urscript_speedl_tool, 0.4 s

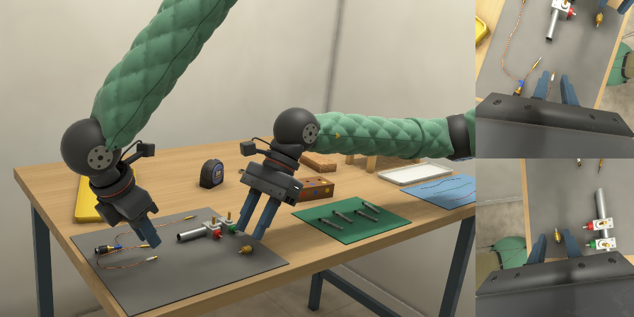R 53 400 808, -36 87 -34, -68 0 73, 34. L -129 400 752, 36 87 34, 69 0 -73, 24. Camera 1254, 2 31 95, 100 -7 0

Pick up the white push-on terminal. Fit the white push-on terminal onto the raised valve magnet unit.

speedl(in_tool([-0.040, 0.004, 0.066, 0.00, 0.00, 0.00]), a=5) # right
rq_move(177) # right
speedl(in_tool([-0.035, -0.005, 0.068, -0.01, 0.00, 0.02]), a=5) # left
rq_move(200) # left
